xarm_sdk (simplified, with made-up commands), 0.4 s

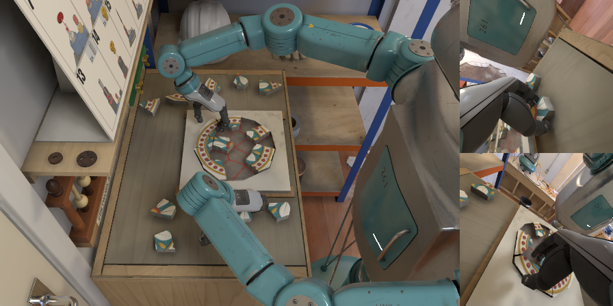R 504 -339 59, 6 -3 -100, -94 35 -6, 41, tips 15 16 124, 21 71 126, 3 74 126. L 427 -72 28, 6 -33 -94, 98 19 0, 41, tips 15 -18 124, 21 -74 126, 4 -74 125. Base. Camera 479 389 842, -3 -62 -79, -100 3 1
right.set_servo_cartesian([503.6, -338.6, 58.7, -176.5, -0.4, -110.3])
right.set_gripper_position(364)
right.move_thumb(15.1, 16.5, 124.4)
right.move_index(20.9, 71.5, 126.0)
right.move_middle(3.3, 73.7, 125.9)
left.set_servo_cartesian([427.1, -72.3, 28.4, -180.0, 19.8, 101.0])
left.set_gripper_position(363)
left.move_thumb(15.2, -18.0, 124.3)
left.move_index(21.2, -73.8, 125.6)
left.move_middle(3.9, -74.0, 125.1)
base.move(0.0, 0.0, 0.0)

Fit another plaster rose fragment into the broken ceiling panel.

right.set_servo_cartesian([515.6, -354.9, 69.9, -176.9, -0.6, -139.1])
right.set_gripper_position(482)
right.move_thumb(15.1, 12.2, 124.4)
right.move_index(20.8, 81.6, 125.9)
right.move_middle(4.3, 81.1, 124.9)
left.set_servo_cartesian([427.1, -72.2, 28.7, -180.0, 19.8, 101.0])
left.set_gripper_position(211)
left.move_thumb(15.6, -23.5, 124.0)
left.move_index(21.2, -67.8, 125.6)
left.move_middle(3.9, -71.5, 125.2)
